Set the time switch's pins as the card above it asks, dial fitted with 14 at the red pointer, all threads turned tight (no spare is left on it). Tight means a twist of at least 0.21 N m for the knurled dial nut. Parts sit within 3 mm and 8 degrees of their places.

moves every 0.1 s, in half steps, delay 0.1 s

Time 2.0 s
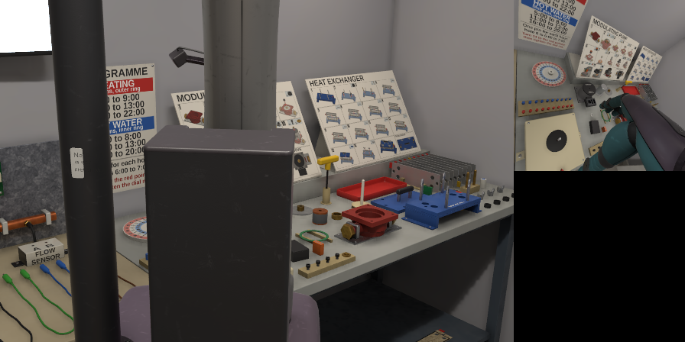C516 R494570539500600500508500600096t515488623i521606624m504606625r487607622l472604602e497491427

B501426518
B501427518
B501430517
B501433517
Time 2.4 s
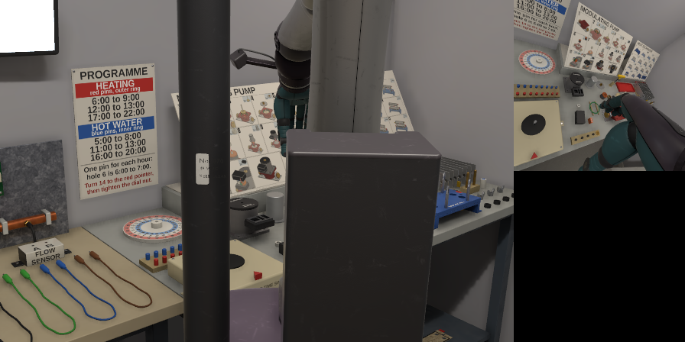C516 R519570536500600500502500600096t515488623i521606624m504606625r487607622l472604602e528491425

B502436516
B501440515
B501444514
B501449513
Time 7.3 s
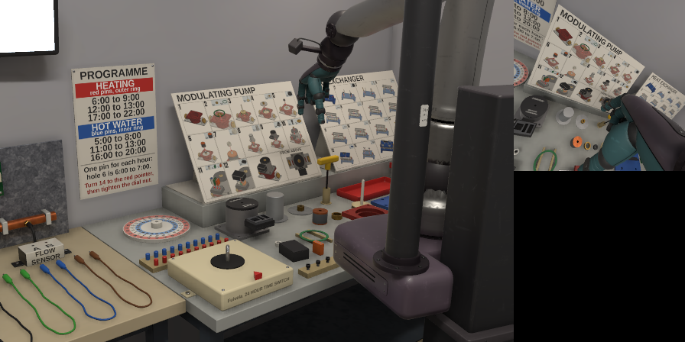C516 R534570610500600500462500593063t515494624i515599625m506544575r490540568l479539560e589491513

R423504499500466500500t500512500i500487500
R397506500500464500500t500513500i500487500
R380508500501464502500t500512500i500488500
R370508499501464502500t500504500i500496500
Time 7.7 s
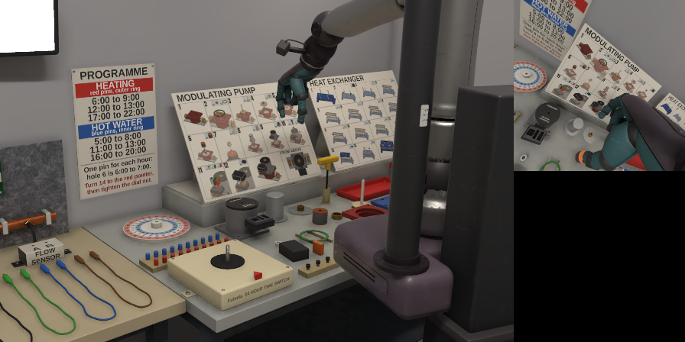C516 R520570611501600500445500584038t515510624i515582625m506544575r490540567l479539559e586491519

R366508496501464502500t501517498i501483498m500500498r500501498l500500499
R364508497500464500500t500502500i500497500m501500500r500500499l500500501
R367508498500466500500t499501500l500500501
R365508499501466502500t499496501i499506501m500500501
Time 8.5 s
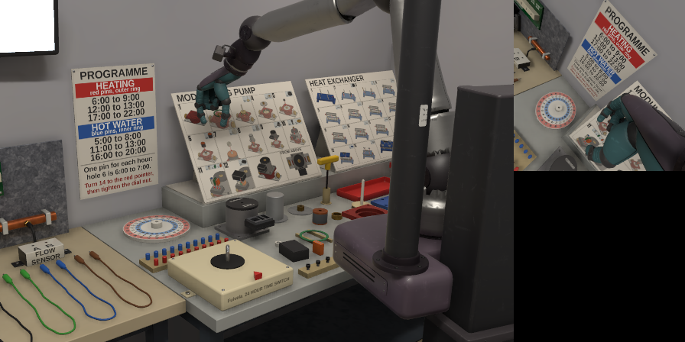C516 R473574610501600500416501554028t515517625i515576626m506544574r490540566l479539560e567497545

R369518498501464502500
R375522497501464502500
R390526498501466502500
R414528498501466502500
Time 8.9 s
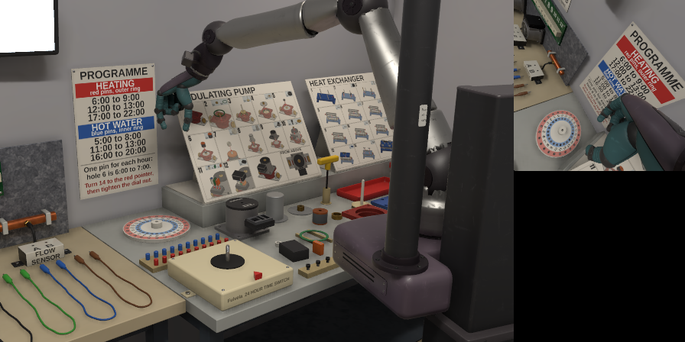C516 R450578610501600500406501535028t515517625i515576626m506544574r490540566l479539560e554507558

R444528498501466502500
R470524499499470503500
hold
R498504501
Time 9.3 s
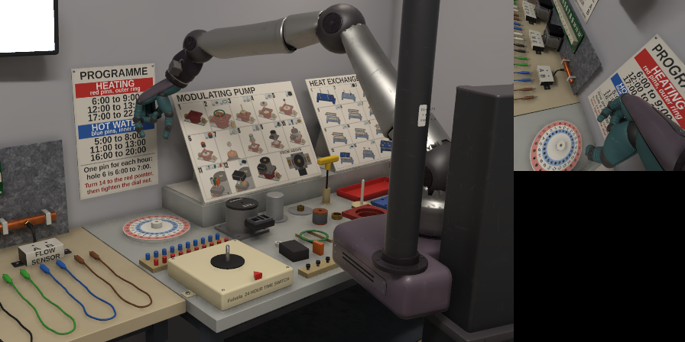C516 R440583610500600500401500516028t515517625i515576626m506544574r490540566l479539560e545517566

R502498499500498500500
hold
hold
hold
hold
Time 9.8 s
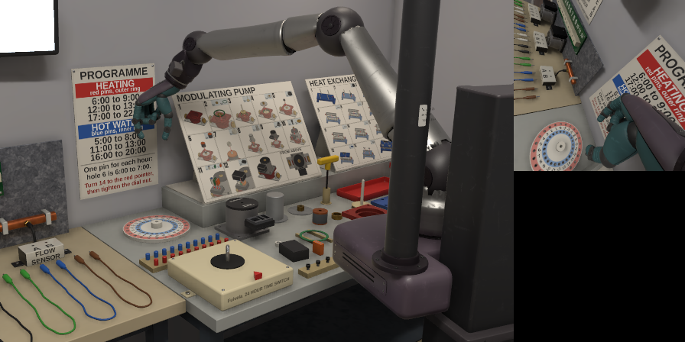C516 R440583610500600500401500514028t515517625i515576626m506544574r490540566l479539560e545519568

hold
R505496496
hold
R505496496
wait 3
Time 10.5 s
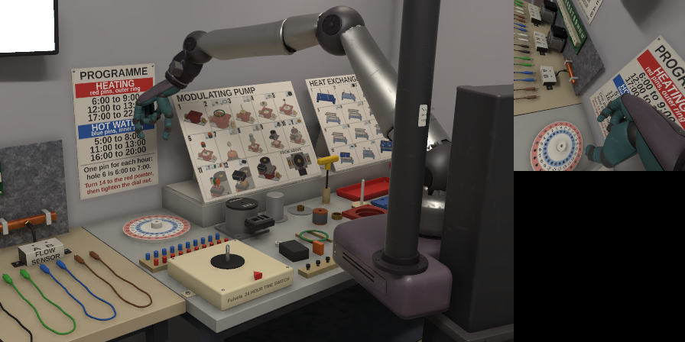C516 R440583610500600500401500514028t515517625i515576626m506544574r490540566l479539560e545518567

R504502499
R504512499e498516501
R504526499e498532501
R502542499e498548501
R502554499e498554501
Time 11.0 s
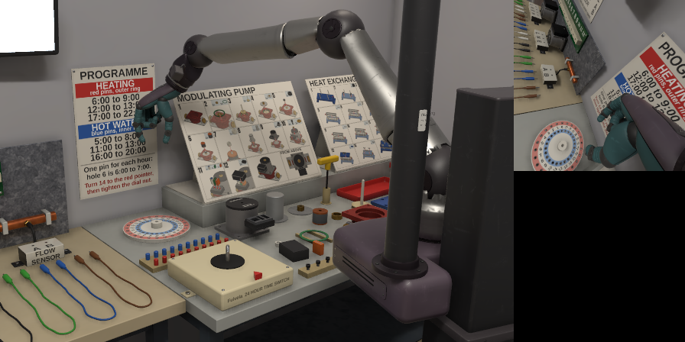C516 R440586610500600500401500514028t515517625i515576626m506544574r490540566l479539560e545520567

R502562499e497556503
R504558499e499554503
R504554499e498552501
R504546499e500552500
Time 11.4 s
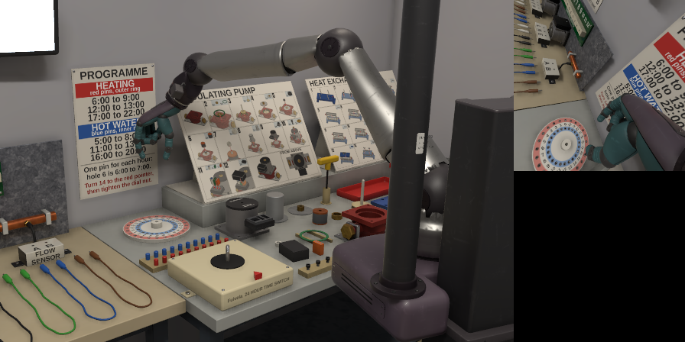C516 R440596610500600500401500514028t515517625i515576626m506544574r490540566l479539560e545529568

R503548497e498552501
R504546499e498552501
R504548499e498552501
R502548499e498552501
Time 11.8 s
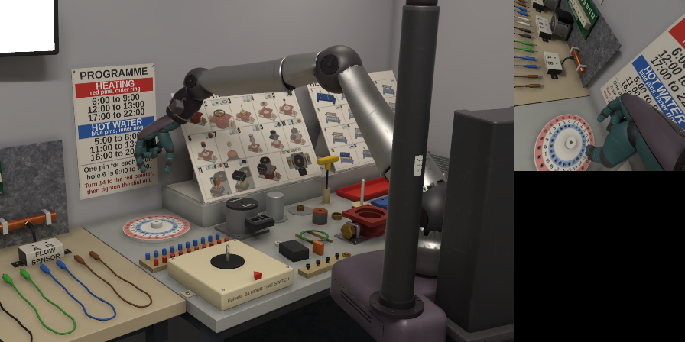C516 R440604610500600500401500514028t515517625i515576626m506544574r490540566l479539560e545538568

R502546499e498552501
R502546499e498552501
R504548499e498552501
R504548499e498552501
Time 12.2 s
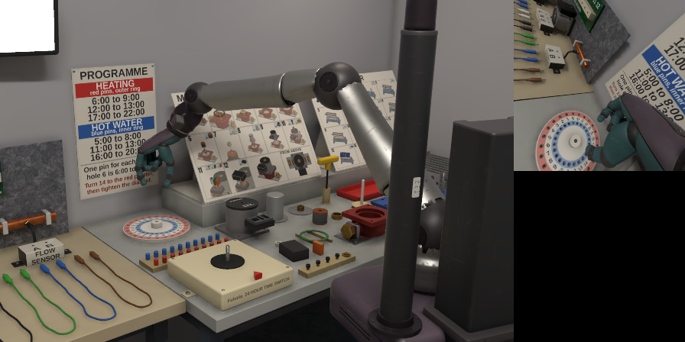C516 R440614610500600500401500514028t515517625i515576626m506544574r490540566l479539560e545546568

R504546499e498552501
R502546499e498552501
R502544499e498552501
R502536499e499550498
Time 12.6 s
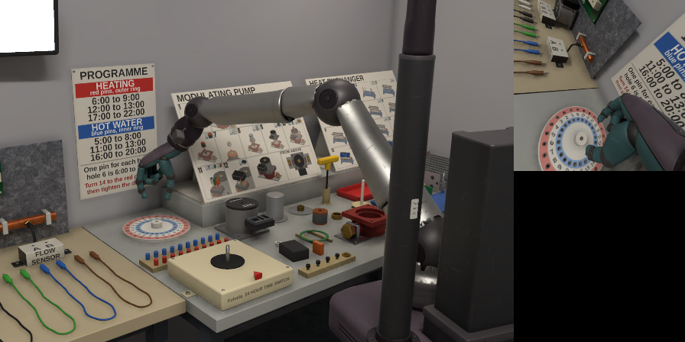C516 R440622610500600500401500514028t515517625i515576626m506544574r490540566l479539560e545555568

R501522497e499536498
hold
hold
R504498499
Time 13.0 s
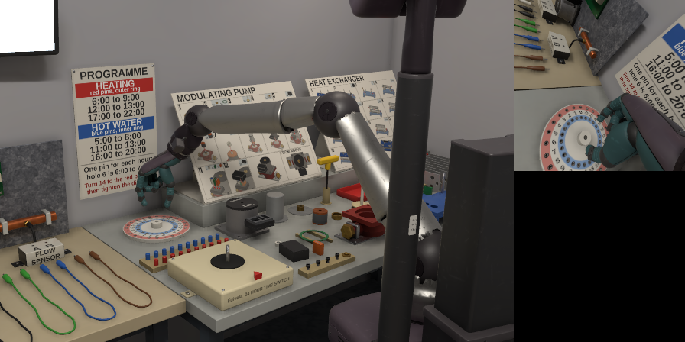C516 R440626610500600500401500514028t515517625i515576626m506544574r490540566l479539560e545561567

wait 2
R504514499
R506530500
R506550500
R506558500
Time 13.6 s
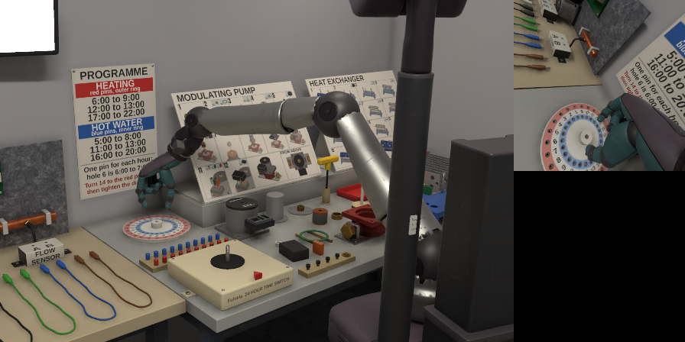C516 R440627610500600500401500514028t515517625i515576626m506544574r490540566l479539560e545562568

R504552499
R504534499503500501500
R502514499
hold
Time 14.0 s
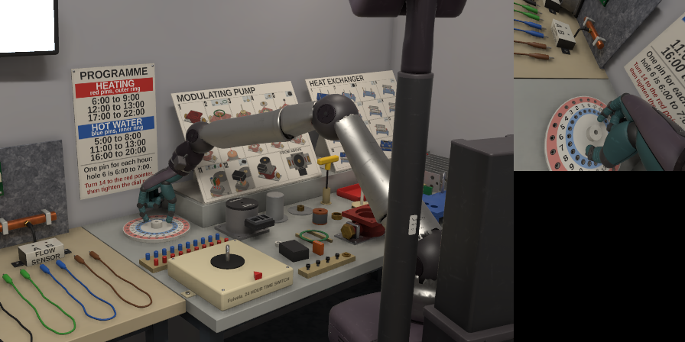C516 R441637610500600500401500514028t515517625i515576626m506544574r490540566l479539560e545563569

R504500499500500500500
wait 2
R502498499t500508500i500494500
hold
Rt500507500i500494500
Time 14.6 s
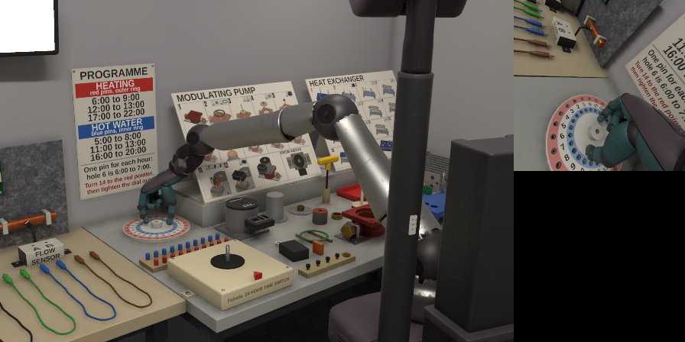C516 R441638610500600500401500514025t515519625i515575626m506544574r490540566l479539560e545563569

Rt500506500i500494500
Rt500505500i500494500
Rt500505500i500499500
Rt500503500
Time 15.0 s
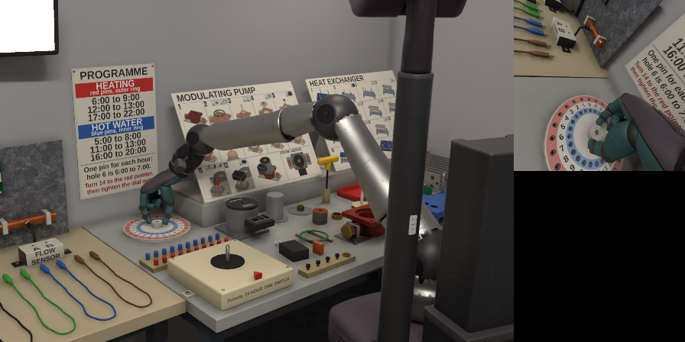C516 R441638610500600500401500514014t515527625i515569626m506544574r490540566l479539560e545563569

Rt501506498i501492498m500500499l500500499
Rt501509497i502486497m500500497r500500497l500500497
Rt501509497i501488497l501500497
Rt501510497m500500497r500500497
R504492499t501511497m500500497r500500497l501501498
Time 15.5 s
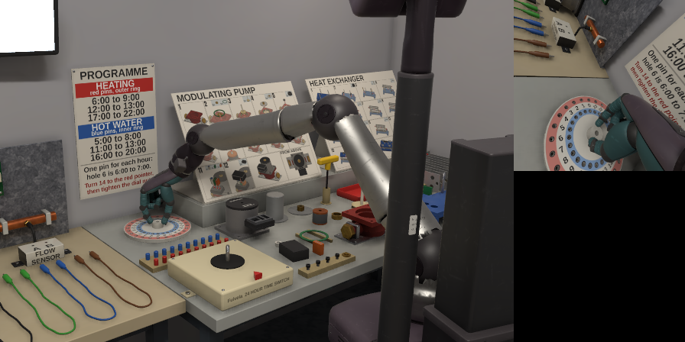C516 R441638610500600500401500514010t515529624i516565625m506544572r490540563l479539557e545563569

R504484499t501508498i501494498m500500497l501500498
R502470499t500507498m500500497r500500497l500500498
R502458499i501496499m500500497r500501498l500500498
R502440499t500501500i500497500m500500497
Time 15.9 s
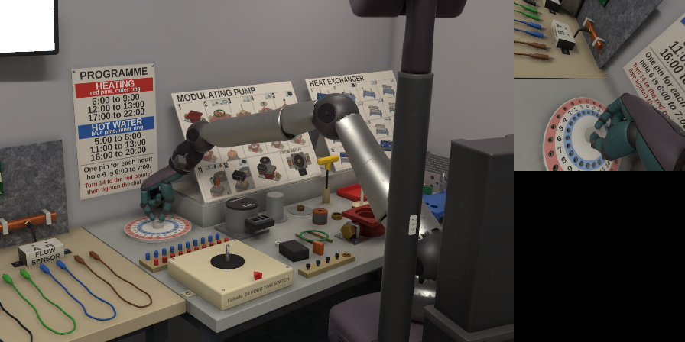C516 R441636610500600500401500514000t516536622i516560624m506544568r490540561l479540555e545563569

R502428499500502500500t500502500i500497500m500501498r500501499l500501499
R502430499500508500500t499498502i499502502m500500508r500500507l500499506
Rt499499502i499501502
R503480497500506500500t500500501i500500501
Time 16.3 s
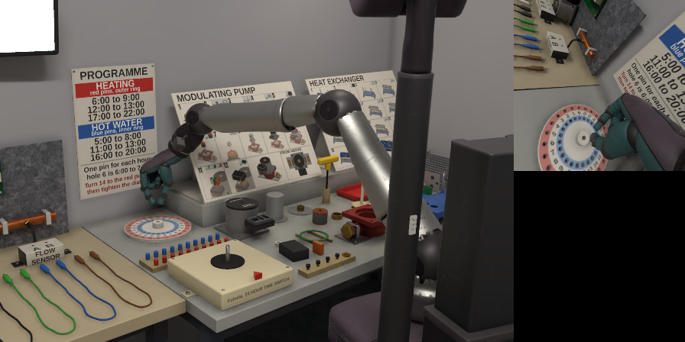C516 R441624610500600500401500516000t515536623i516559625m507543570r490540563l479539557e546560567

Rt500503500i500496500
Rt500504500i500495500
R502496499i500496500
Rt500503501i501495500
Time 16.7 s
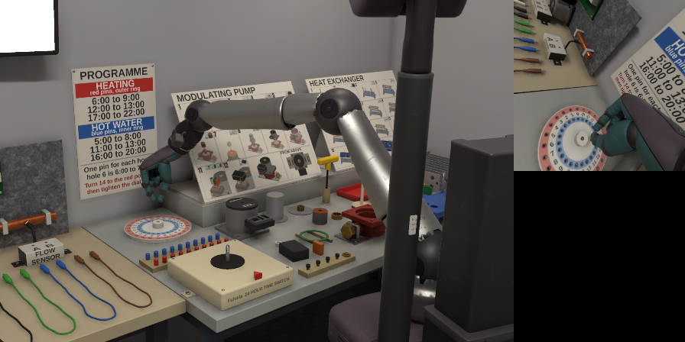C516 R441623610500600500402500518000t515538624i516556626m506544574r490540566l478539560e546559565

Rt500504500
Rt500507498i501492498m500500499r500500499l500500499
Rt501508497i502491497
R504502499t500498499i500501499
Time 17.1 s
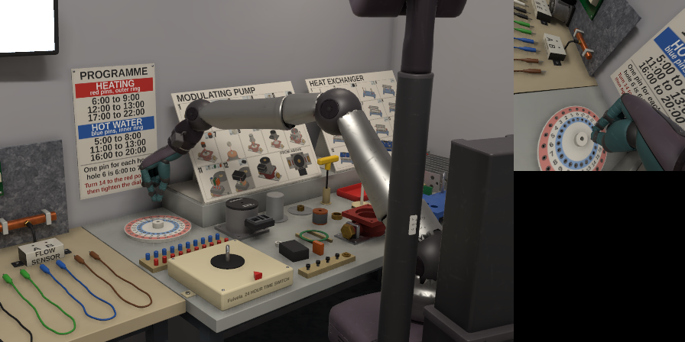C516 R441623610500600500402500518000t515541625i517552626m506544574r490540566l478539560e545560565

R504506499t500484500i498516500m500500501l501500500
R504512499t500478500i498524500r500500501
R504518499t500481500
R504524499
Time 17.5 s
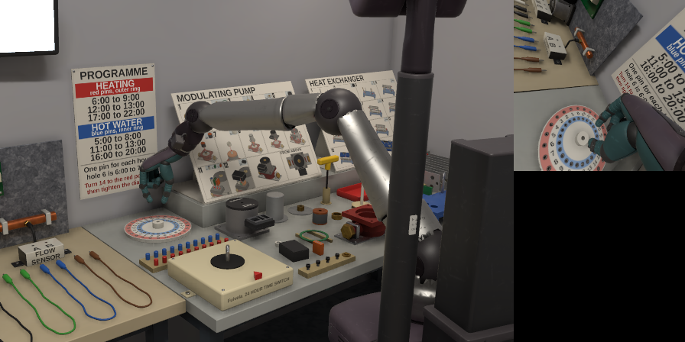C516 R441624610500600500402500518018t515524625i515570626m507544574r490540566l479539559e546560566

R506526498
R506528498
R504528499
R504530499
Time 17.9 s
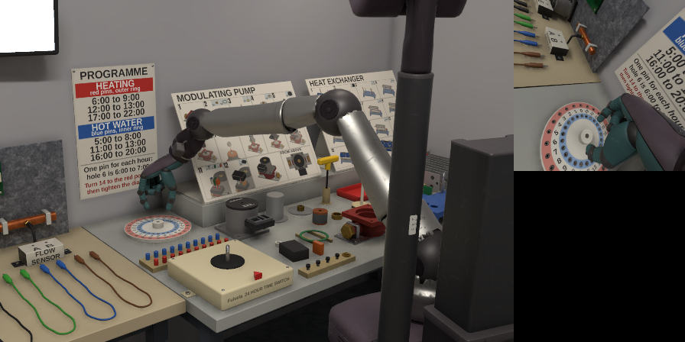C516 R441629610500600500402500518027t515518624i515576626m507544574r490540566l479539559e546560566

R504530499
R504528499
R504526499
R502520499
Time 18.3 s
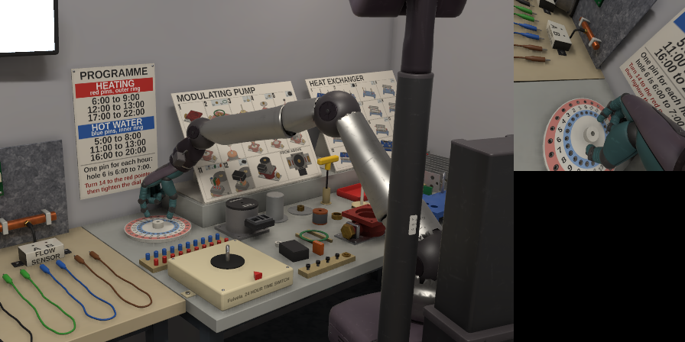C516 R442634610500600500402500518027t515518624i515576626m507544574r490540566l479539559e545561567

R502516499
R504510499
R504506499
hold
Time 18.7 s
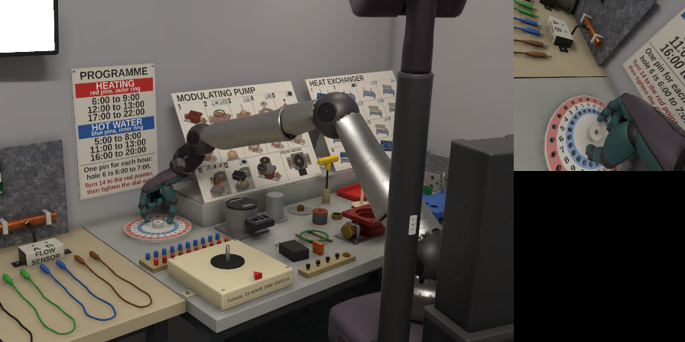C516 R442637610500600500402500518027t515518624i515576626m507544574r490540566l479539559e545562568

hold
Rt500503500i500497500
Rt500506500i500494500
hold
Rt500504500i500494500
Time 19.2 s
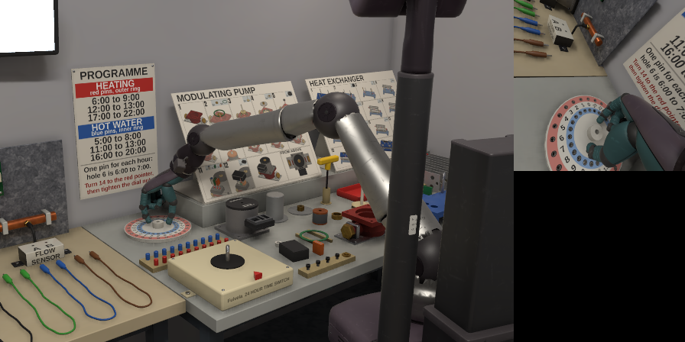C516 R442638610500600500402500518021t515522624i515572626m507544574r490540566l479539559e545562568

Rt500504500i500494500
Ri500494500
Rt500504500i500500499
Rt500504500
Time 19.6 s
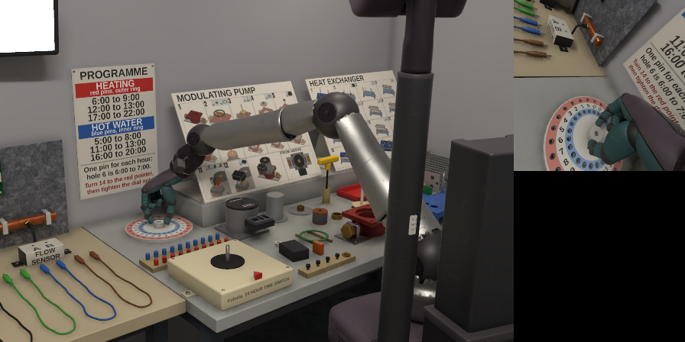C516 R442638610500600500402500518014t515526624i515566626m507544574r490540566l479539559e545562568

Rt500504500
Rt500504499i500492499m500500499r500500499
Rt501505499i501490499m500500498r500500498l500500499
R502494499m500500497r500500497l500500498
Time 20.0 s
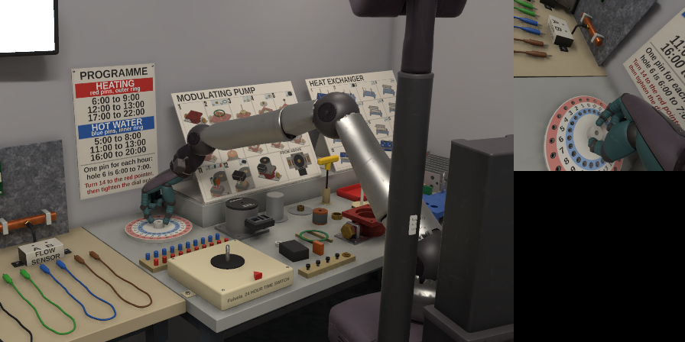C516 R442637610500600500402500518011t515529624i515566625m507544574r490540566l479539559e545562568

R502488499t501506498m500500497
R502476499t500507498m500500497r500501498l500501498
R502462499i500494499r500501498
R502444499t500503500i500495499l500501498
